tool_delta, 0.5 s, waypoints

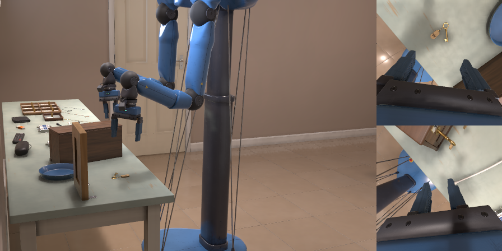R -366 461 2198, 9 98 -19, -99 12 12, 35. L -239 453 1775, -7 100 -4, -94 -6 32, 94. Base. Camera 615, 1 22 97, 100 -2 0

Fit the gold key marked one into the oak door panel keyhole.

R556609508523535449491 L500501500500500500500 B500500500
